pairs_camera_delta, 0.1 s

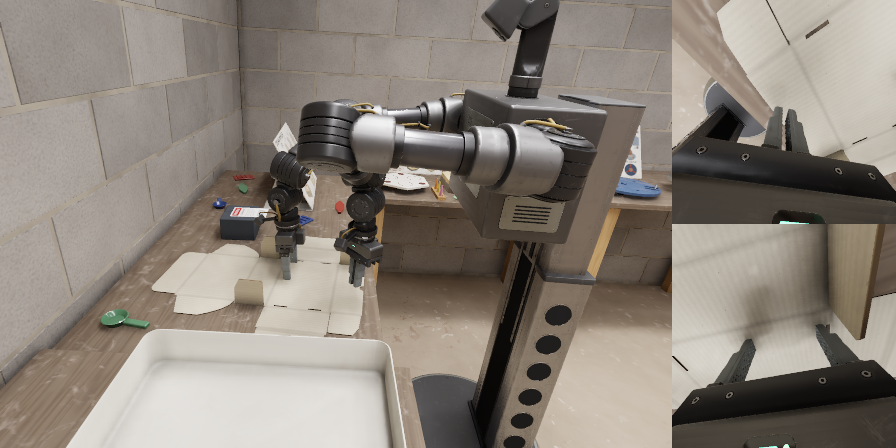R -128 120 1104, 2 92 40, 10 -40 91, 85. L 48 141 976, -10 90 42, -63 -38 67, 7. Base. Camera 581, 5 -91 -41

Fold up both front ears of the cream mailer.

R: position x=+1 y=+10 z=+5 rotation rx=+0.1 ry=+0.0 rz=-0.1 grip=+1 | L: position x=-6 y=+14 z=-38 rotation rx=-2.1 ry=+19.1 rz=+7.3 grip=-7 | base forward=+0 left=+0 turn_left=+0.0
